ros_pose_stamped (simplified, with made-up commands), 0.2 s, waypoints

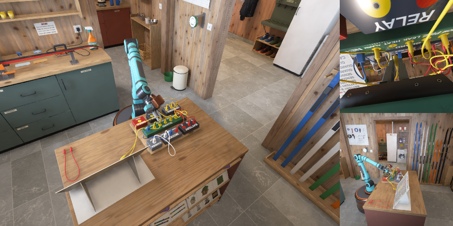R 563 103 106, 78 37 -50, -43 90 0, 12. Base. Camera 1442 -65 979, -71 20 -67, 23 97 4
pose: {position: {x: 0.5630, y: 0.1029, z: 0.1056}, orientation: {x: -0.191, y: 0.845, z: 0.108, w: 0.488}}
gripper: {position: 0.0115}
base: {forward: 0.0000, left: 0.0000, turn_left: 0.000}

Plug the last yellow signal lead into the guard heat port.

pose: {position: {x: 0.5636, y: 0.1008, z: 0.0993}, orientation: {x: -0.190, y: 0.845, z: 0.111, w: 0.488}}
gripper: {position: 0.0000}
base: {forward: 0.0001, left: 0.0001, turn_left: 0.000}
